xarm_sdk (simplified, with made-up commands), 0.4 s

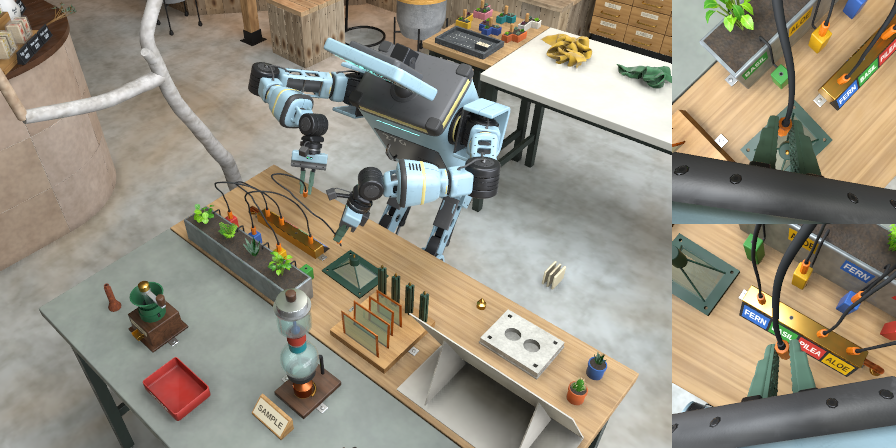R 527 -112 162, 47 15 -87, 57 -80 17, 14. L 641 109 169, 29 -36 -89, -89 -45 -10, 14. Base. Camera 1712 1013 1445, -57 -49 -66, -62 79 -5
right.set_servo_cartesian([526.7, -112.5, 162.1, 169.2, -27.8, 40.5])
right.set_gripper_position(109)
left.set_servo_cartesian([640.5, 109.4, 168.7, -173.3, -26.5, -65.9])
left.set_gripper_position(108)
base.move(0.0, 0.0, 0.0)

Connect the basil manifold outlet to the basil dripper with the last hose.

right.set_servo_cartesian([544.6, -111.0, 111.1, 175.4, -42.9, 28.6])
right.set_gripper_position(0)
left.set_servo_cartesian([665.1, 65.0, 122.2, -177.1, -41.8, -58.6])
left.set_gripper_position(0)
base.move(-0.1, 0.0, 0.0)
